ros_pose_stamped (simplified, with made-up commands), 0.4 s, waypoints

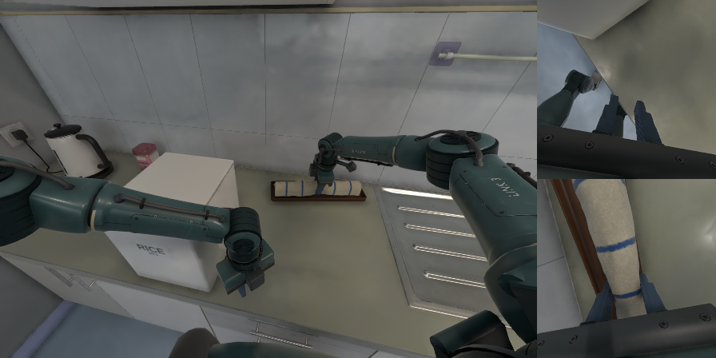R 617 -382 69, 23 -7 -97, -93 28 -24, 37. L 335 -49 73, 0 1 -100, 29 -96 -1, 26. Base. Camera 112 -26 561, 75 -24 -61, -30 -95 0
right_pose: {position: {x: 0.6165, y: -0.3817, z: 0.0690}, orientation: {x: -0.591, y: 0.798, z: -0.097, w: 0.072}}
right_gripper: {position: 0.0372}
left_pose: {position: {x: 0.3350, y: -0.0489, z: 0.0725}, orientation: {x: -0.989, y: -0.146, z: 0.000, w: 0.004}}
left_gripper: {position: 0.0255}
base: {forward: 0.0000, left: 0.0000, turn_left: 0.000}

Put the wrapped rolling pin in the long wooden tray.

right_pose: {position: {x: 0.6570, y: -0.4065, z: 0.0475}, orientation: {x: -0.588, y: 0.800, z: -0.097, w: 0.072}}
right_gripper: {position: 0.0218}
left_pose: {position: {x: 0.3350, y: -0.0485, z: 0.0727}, orientation: {x: -0.989, y: -0.146, z: 0.000, w: 0.004}}
base: {forward: 0.0000, left: -0.0001, turn_left: 0.000}
